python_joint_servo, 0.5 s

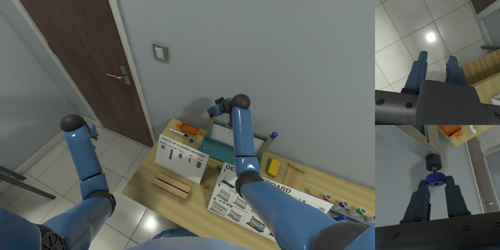R joints 0 28 88 23 -80 -32, 704 -133 294, 54 38 -75, -58 82 0, 26. L joints 28 20 96 -4 -94 -2, 554 488 241, 30 24 -92, 47 -88 -7, 32. Torso joints 749. Base. Head 0 52. Camera 106 0 918, 62 0 -78, 0 -100 0
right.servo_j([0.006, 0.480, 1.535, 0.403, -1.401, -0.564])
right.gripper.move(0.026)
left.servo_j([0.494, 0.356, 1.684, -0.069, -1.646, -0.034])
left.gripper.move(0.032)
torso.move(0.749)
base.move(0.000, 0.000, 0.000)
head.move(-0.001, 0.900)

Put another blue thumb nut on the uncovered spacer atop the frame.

right.servo_j([0.006, 0.475, 1.524, 0.403, -1.388, -0.570])
right.gripper.move(0.017)
head.move(0.000, 0.902)
